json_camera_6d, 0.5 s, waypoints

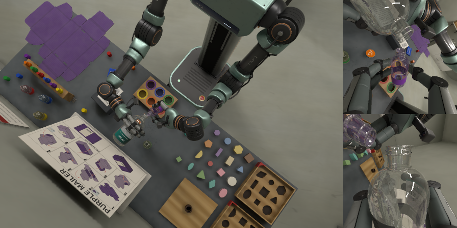R -128 81 1013, 64 76 -12, -10 -7 -99, 11, tips 0 -18 143, 12 10 143, -12 9 142. L -72 -12 1067, -67 -28 69, -2 -92 -40, 30, tips 0 23 144, 12 -24 146, -12 -24 146. Base. Camera 1303, 0 -17 -99
{"right": {"position": [-0.128, 0.081, 1.013], "rotation": [0.762, -0.646, -0.032, -0.104, -0.073, -0.992], "gripper": 0.011, "thumb": [0.000, -0.018, 0.143], "index": [0.012, 0.010, 0.143], "middle": [-0.012, 0.009, 0.142]}, "left": {"position": [-0.072, -0.012, 1.067], "rotation": [-0.744, 0.278, -0.607, -0.020, -0.918, -0.396], "gripper": 0.030, "thumb": [0.000, 0.023, 0.144], "index": [0.012, -0.024, 0.146], "middle": [-0.012, -0.024, 0.146]}, "base": [0.000, 0.000, 0.000]}

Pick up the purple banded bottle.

{"right": {"position": [-0.124, 0.078, 1.019], "rotation": [0.757, -0.654, 0.016, -0.068, -0.102, -0.992], "gripper": 0.000, "thumb": [0.000, -0.002, 0.137], "index": [0.012, 0.000, 0.140], "middle": [-0.012, 0.006, 0.141]}, "left": {"position": [-0.072, -0.012, 1.067], "rotation": [-0.744, 0.278, -0.607, -0.020, -0.918, -0.396], "gripper": 0.016, "thumb": [0.000, -0.006, 0.130], "index": [0.012, 0.000, 0.137], "middle": [-0.012, -0.001, 0.137]}, "base": [0.000, 0.000, 0.000]}
